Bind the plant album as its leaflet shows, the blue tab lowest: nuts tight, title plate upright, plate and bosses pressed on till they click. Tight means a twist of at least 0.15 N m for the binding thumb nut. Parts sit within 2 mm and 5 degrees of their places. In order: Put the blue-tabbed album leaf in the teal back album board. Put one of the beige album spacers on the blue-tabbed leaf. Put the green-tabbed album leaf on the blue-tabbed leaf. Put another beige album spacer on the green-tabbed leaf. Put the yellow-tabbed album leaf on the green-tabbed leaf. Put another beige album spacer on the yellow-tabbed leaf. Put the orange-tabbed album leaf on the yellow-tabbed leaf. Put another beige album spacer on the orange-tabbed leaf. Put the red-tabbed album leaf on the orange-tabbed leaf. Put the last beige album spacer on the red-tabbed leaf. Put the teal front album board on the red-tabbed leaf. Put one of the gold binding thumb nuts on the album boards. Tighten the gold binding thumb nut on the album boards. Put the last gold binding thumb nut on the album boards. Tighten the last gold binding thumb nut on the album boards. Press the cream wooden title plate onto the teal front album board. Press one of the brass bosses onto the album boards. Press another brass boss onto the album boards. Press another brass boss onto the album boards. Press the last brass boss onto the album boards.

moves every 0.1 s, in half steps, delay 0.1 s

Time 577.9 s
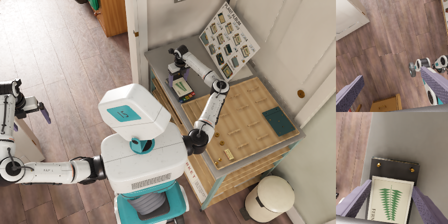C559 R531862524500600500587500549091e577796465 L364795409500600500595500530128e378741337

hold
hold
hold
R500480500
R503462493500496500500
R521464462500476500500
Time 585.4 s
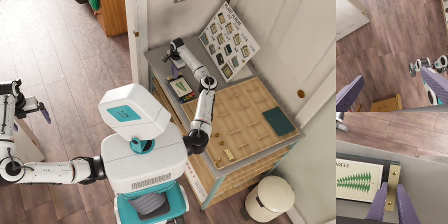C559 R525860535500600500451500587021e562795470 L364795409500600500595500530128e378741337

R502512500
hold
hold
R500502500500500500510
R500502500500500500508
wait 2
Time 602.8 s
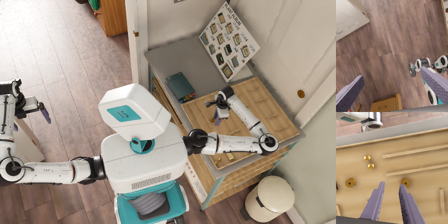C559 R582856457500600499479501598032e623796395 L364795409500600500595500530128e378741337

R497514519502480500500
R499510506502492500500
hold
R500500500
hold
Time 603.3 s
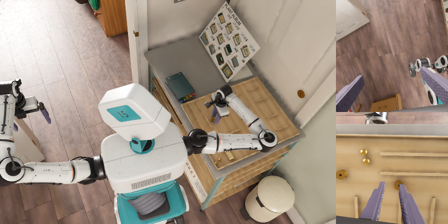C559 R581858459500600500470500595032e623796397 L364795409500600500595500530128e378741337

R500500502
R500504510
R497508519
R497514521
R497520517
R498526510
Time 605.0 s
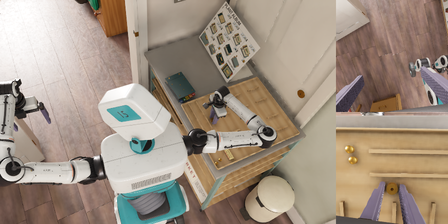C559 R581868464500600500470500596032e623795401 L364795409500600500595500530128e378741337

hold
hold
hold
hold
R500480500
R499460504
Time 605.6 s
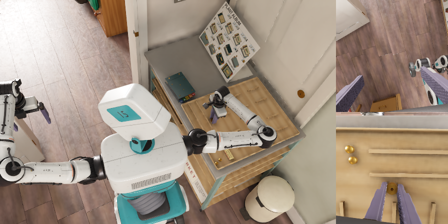C559 R581866464500600500470500596023e623795401 L364795409500600500595500530128e378741337

R486446524500496500500
R473442549500494500500
R460460571500492500500
R454482584500490500500
R451496590500488500500
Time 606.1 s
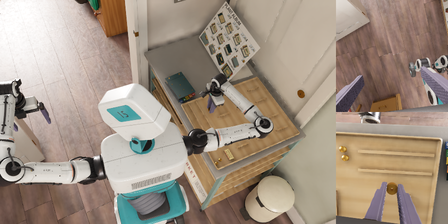C559 R573855478500600500465500594023e619794419 L364795409500600500595500530128e378741337

R449498591502488500500
R449500591502488500500e453492588 Le500500502
R451500592502488500500
R452498594502488500500
R450502593502488500500
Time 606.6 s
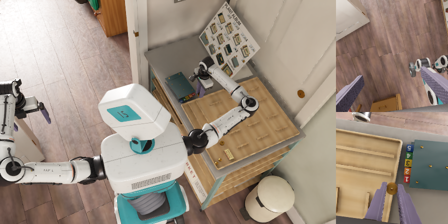C559 R559855503500600499454501589023e604793444 L364795409500600500595500530128e378741337

R449502591504490499500
R451500590504490499500
R451500592504488499500
R451500592502488500500
R455500590502490500500
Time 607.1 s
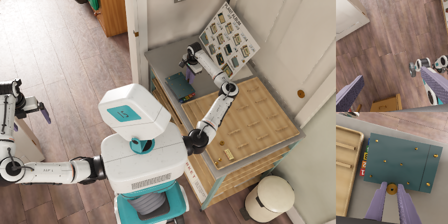C559 R545855528500600498445501584023e580792463 L364795409500600500595500530128e378741337

R460500583504490499500
R469500563504492499500
R480500543504494499500
R493500523
R499500508
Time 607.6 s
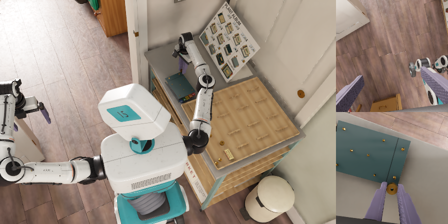C559 R537855542500600500440500580023e558792470 L364795409500600500595500530128e378741337

hold
hold
R491500493
R479500485
R479502483
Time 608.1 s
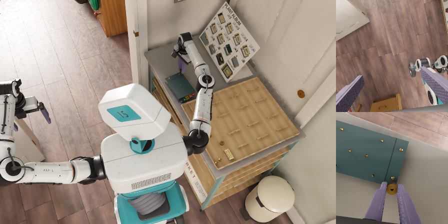C559 R535855541500600500440500580023e560792470 L364795409500600500595500530128e378741337

R486504488
R493508493
R498512498
R500514500
R500514500
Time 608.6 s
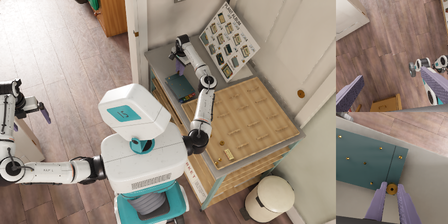C559 R533857539500600500440500580023e561793470 L364795409500600500595500530128e378741337

R500508500
hold
hold
R500502500500544500500
R500502500500586500500
R500502500500600500500
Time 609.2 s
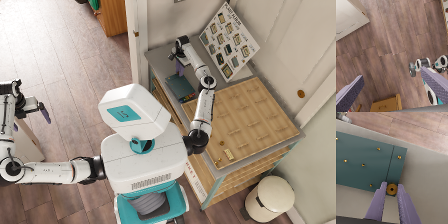C559 R533858539500600500460500591023e561794470 L364795409500600500595500530128e378741337

R500502500500602500500
R500502500500602500500
R500502500500602500500
R500502500500602500500
R500502502500602500500
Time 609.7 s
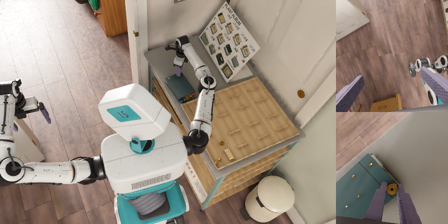C559 R533858539500600500552500585023e561794470 L364795409500600500595500530128e378741337

R500502502500604500500e498492498
R500502500500604500500
R500502500500602500500
R500502500500602500500
R500502500500602500500
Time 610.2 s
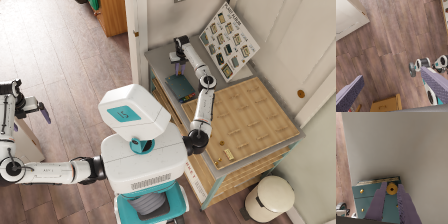C559 R533858539500600500600500504023e561793470 L364795409500600500595500530128e378741337

R500502502500602500500
R500502502500602500500
R500502500500602500500
R500502500500602500500
R500502500500602500500
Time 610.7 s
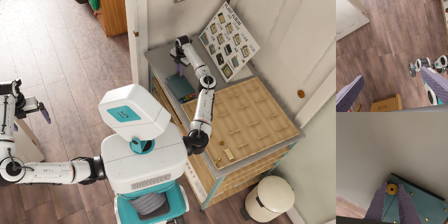C559 R533858539500600500560500420023e561793470 L364795409500600500595500530128e378741337

R500502500500602500500
R500502500500602500500
R500502500500602500500
R500502500500602500500
R500502500500604500500
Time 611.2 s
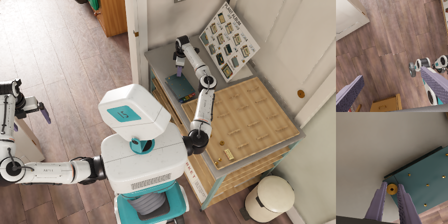C559 R533858539500600500467500405023e561793470 L364795409500600500595500530128e378741337

R500502500500596500510
R500502500500558500508
R500502500500520500500
hold
hold
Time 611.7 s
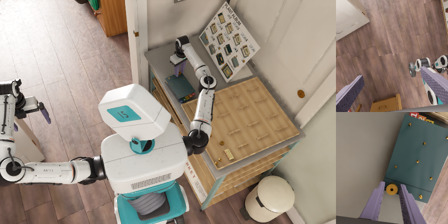C559 R533859539500600500422500437031e561793470 L364795409500600500595500530128e378741337

hold
R500500502500454500500
R500500502500408500500
R500500500500392500500
R500498500500390500500
R500500500500390500500
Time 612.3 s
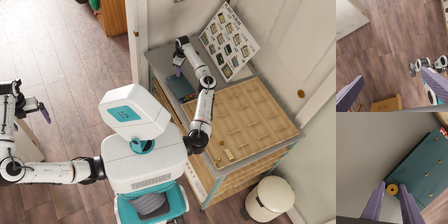C559 R533859539500600500476500403031e561793470 L364795409500600500595500530128e378741337

R500500500500390500500
R500500500500390500500
R500498500500390500500
R498500500500390500500
R498500500500390500500
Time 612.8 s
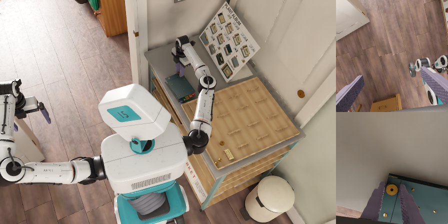C559 R533858539500600500572500431031e561793470 L364795409500600500595500530128e378741337

R500500500500392500500
R500500500500392502500
R500500500500390502500
R500500500500390500500
R500500500500390500500
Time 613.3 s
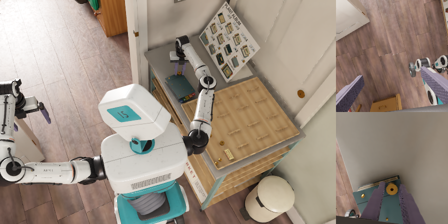C559 R533859539500600500596500528031e561794470 L364795409500600500595500530128e378741337

R500500500500390500500
R500500502500392500500
R500498502500392500500
R500498500500390500500
R500500500500390500500
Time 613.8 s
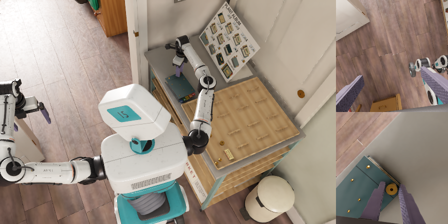C559 R533858539500600500525500597031e561794470 L364795409500600500595500530128e378741337

R500500500500390500500
R500500500500390500500
R500500500500392500500
R500500500500392500500
R502500500500390500500
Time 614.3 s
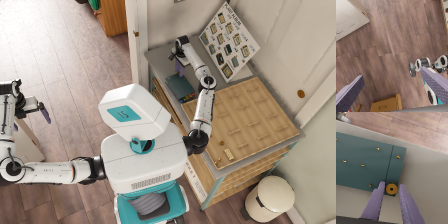C559 R533858539500600500429500570031e561794470 L364795409500600500595500530128e378741337

R502500500500390500500
R500500500500390500500
R500500500500398498500
R500500500500438498500
R500500500500478500500
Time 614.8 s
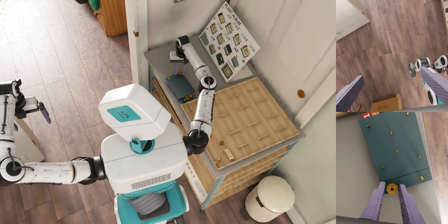C559 R533858539500600500402500480031e561794470 L364795409500600500595500530128e378741337

hold
R500500500500500500482
hold
hold
hold
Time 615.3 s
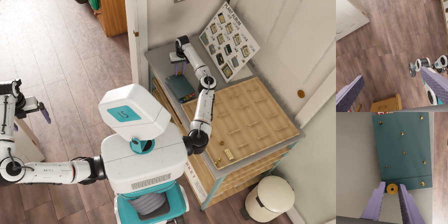C559 R533858539500600500403500476023e561794470 L364795409500600500595500530128e378741337

hold
hold
R500500500500548500500
R500500500500594500500
R500500500500608500500
R500500500500608500500
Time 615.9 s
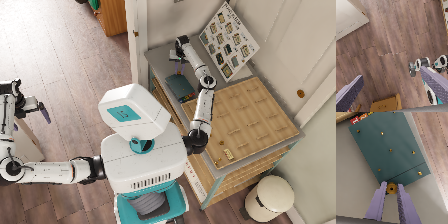C559 R533858539500600500405500531023e561794470 L364795409500600500595500530128e378741337

R500500500500610500500
R500500500500610500500e498490500
R498500500500610500500
R498500500500610500500
R500500500500610500500
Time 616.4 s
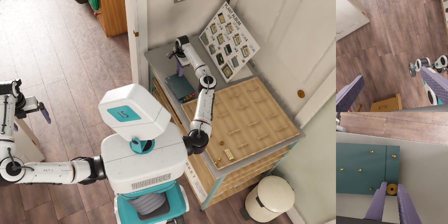C559 R533858539500600500479500598023e561793470 L364795409500600500595500530128e378741337

R500500500500610500500
R500500500500610500500
R500500500500610500500
R500500500500608500500
R500500500500608500500
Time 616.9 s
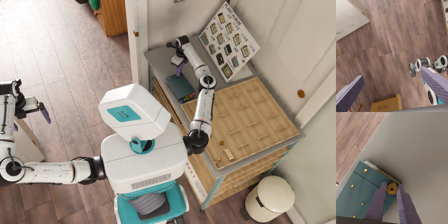C559 R533858539500600500574500568023e561793470 L364795409500600500595500530128e378741337

R500500500500610500500
R500500500500610500500
R500500500500610500500
R500500500500610500500
R500500500500610500500
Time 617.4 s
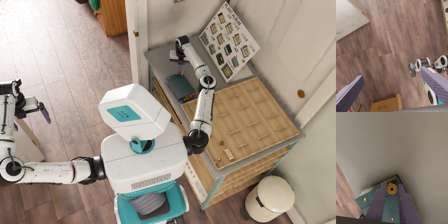C559 R533858539500600500595500470023e561793470 L364795409500600500595500530128e378741337

R500500500500610500500
R500500500500610500500
R500500500500610500500
R502500500500610500500
R502500500500610500500
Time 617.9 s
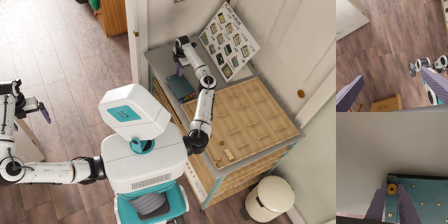C559 R533858539500600500522500402023e561793470 L364795409500600500595500530128e378741337

R500500500500610500500
R500500500500610500500
R500500500500608500500
R500500500500602500510
R500500500500564500509
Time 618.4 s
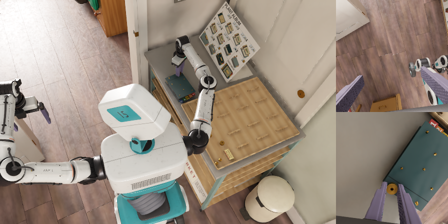C559 R533859540500600500428500430023e561793470 L364795409500600500595500530128e378741337

R500500500500522500500
hold
hold
hold
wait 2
R500500500500454500500
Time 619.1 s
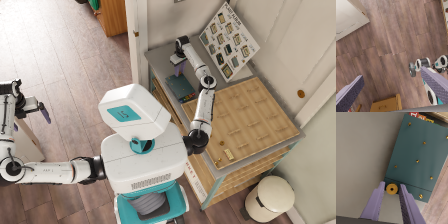C559 R533859540500600500422500438032e561793470 L364795409500600500595500530128e378741337

R500500500500408500500
R500500500500392500500
R500500500500390500500
R500500500500390500500
R500500500500390500500
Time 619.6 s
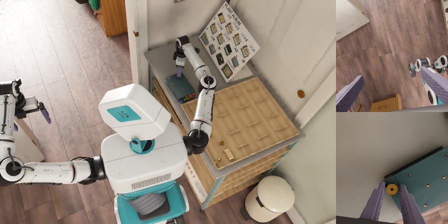C559 R533859539500600500507500400032e561793470 L364795409500600500595500530128e378741337

R500500500500390500500
R500500500502390500500
R500500500502390500500
R500500500500390500500
R500500500500392500500
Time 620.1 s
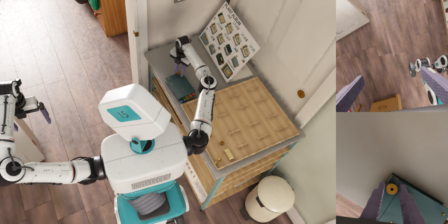C559 R533859539500600500590500456032e561794470 L364795409500600500595500530128e378741337

R500500500500392500500
R500500500500390500500
R500500500500390500500
R500500500500390500500
R500500500500390500500
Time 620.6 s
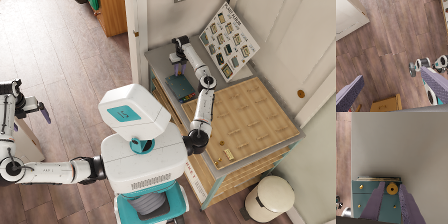C559 R533859539500600500583500556032e561794470 L364795409500600500595500530128e378741337

R500500500500390500500
R500500500500392500500
R500500500500392500500
R500500500500390500500
R500500502500390500500
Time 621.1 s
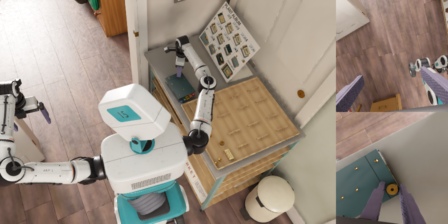C559 R533859539500600500494500600032e561794470 L364795409500600500595500530128e378741337

R500500502500390500500
R500500500500390500500
R500500498500390500500
R500500500500392500500
R500500500500392500500
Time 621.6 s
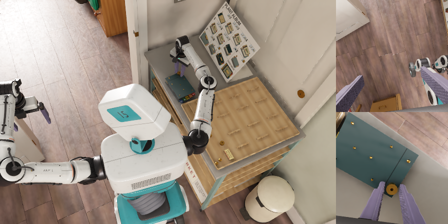C559 R533859539500600500411500545032e561794470 L364795409500600500595500530128e378741337

R500500500500390500500
R500500500500398500500
R500500500500438500500
R500500500500478500500
hold
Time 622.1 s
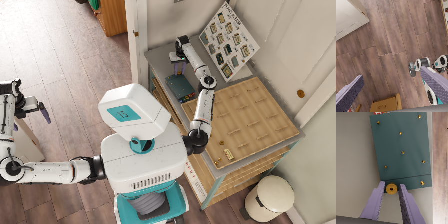C559 R533859539499600500403500476032e562794470 L364795409500600500595500530128e378741337

R500500500500500498481
hold
hold
hold
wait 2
R500500500500546500500
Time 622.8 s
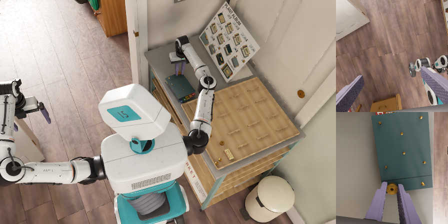C559 R533859539500600500403500476023e561794470 L364795409500600500595500530128e378741337

R500500500500592500500
R500500500500608500500
R500500500500610500500
R500500500500610500500
R500500500500610500500e502494498
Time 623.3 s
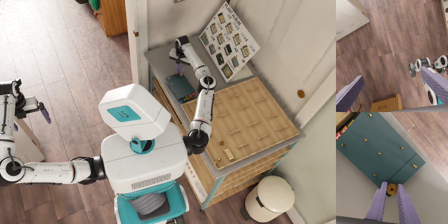C559 R533859539500600500419500559022e561794470 L364795409500600500595500530128e378741337

R500500500500610500500
R500500500500610500500
R500500500500610500500
R500500500500608500500
R500500500500608500500
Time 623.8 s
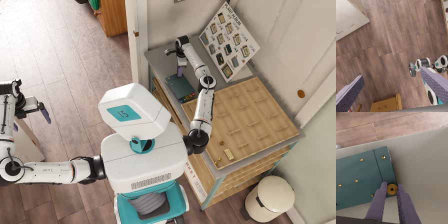C559 R533859539500600500510500599022e561793470 L364795409500600500595500530128e378741336

R500500500500610500500
R500500500500610500500
R500500500500610500500
R500500500500610500500
R500500500500610500500
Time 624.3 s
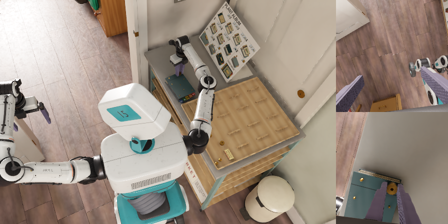C559 R533859539500600500591500541022e561794470 L364795409500600500595500530128e378741336

R500500500500610500500
R500500500500610500500
R500500500500610500500
R500500500500608500500
R500500500500608500500
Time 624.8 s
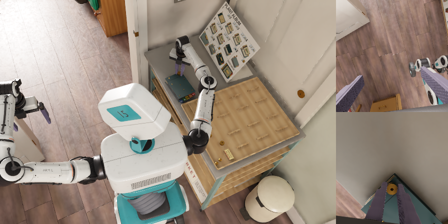C559 R533859539500600500581500442022e562794470 L364795409500600500595500530128e378741336

R500500500500610500500
R500500500500610500500
R500500500500610500500
R500500500500610500500e498492500 Le500502500
R500500500500610500500
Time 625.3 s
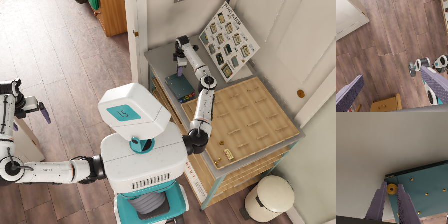C559 R533859539500600500491500400022e561793470 L364795409500600500595500530128e378741336

R500500500500610500500
R500500500500602500510
R500500500500562500500
R500500500500522500500
hold
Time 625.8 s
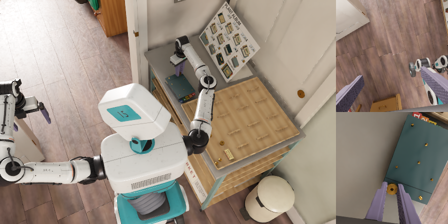C559 R533859539500600500422500437032e561793470 L364795409500600500595500530128e378741337

hold
hold
R500500500500452500500
R500500500500406500500
R500500500500392500500
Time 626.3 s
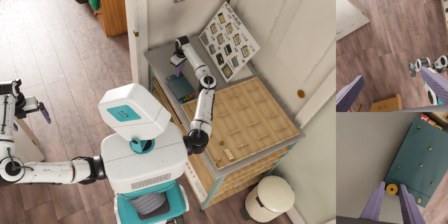C559 R533859539500600500448500415032e561793470 L364795409500600500595500530128e378741337

R500498500500392500500
R500498500500390500500
R500500500500390500500
R500500500500390500500
R500500500500390500500
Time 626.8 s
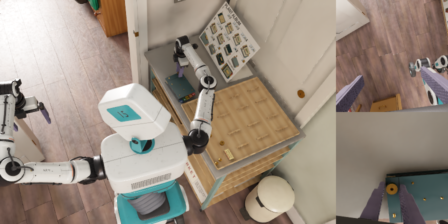C559 R533859539500600500548500412032e561793470 L364795409500600500595500530128e378741337

R500500500500390500500
R500500500500392500500
R500500500500392500500
R500500500500390500500
R500500500500390500500
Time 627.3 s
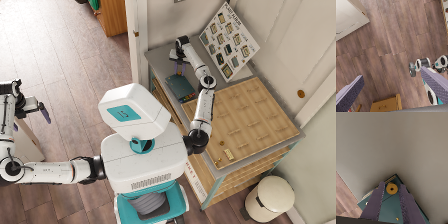C559 R533859539500600500600500497032e561793470 L364795409500600500595500530128e378741337

R500500502500390500500
R500500502500390500500
R500500500500390500500
R500500500500390500500
R500500500500392500500
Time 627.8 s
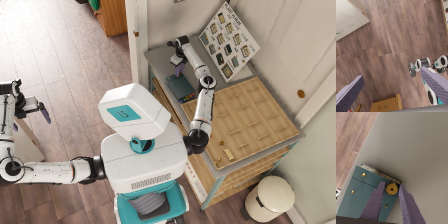C559 R533859539500600500553500585032e561793470 L364795409500600500595500530128e378741337

R500502500500392500500
R500502500500390500500
R500500500500390500500
R500498500500390500500
R500500500500390500500
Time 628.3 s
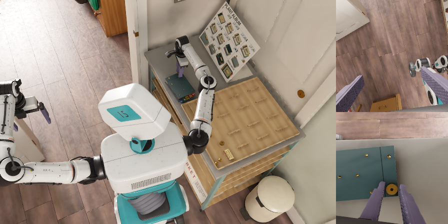C559 R533859539500600500453500588032e561794470 L364795409500600500595500530128e378741337

R500500500500392500500
R502500500498392500500
R502500500498390500500
R500500500500390500500
R498500500502398500500
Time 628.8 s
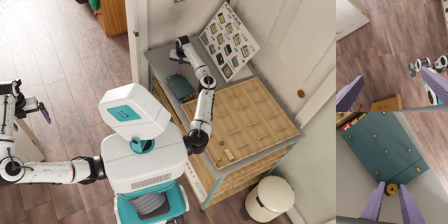C559 R533859539500600500400500504032e561794470 L364795409500600500595500530128e378741337

R500500500500436500500
hold
hold
R500500500502500500481
hold
